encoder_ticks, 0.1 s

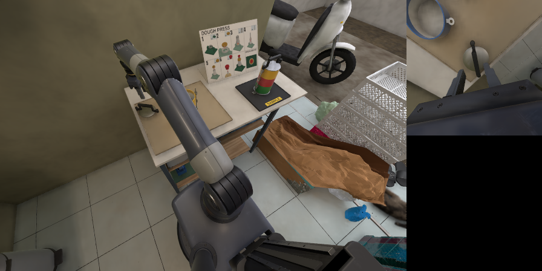R joints -6 64 33 0 84 130, 699 71 156, -1 -1 -100, -84 55 0, 42. Torso joints 512. Base. Camera 2 119 718, 46 -28 -84, -51 -86 0
1975,2773,2424,2044,3000,3524,42,512,0,0,2048

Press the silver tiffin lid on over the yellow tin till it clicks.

1963,2822,2399,2048,2973,3586,42,512,0,0,2048
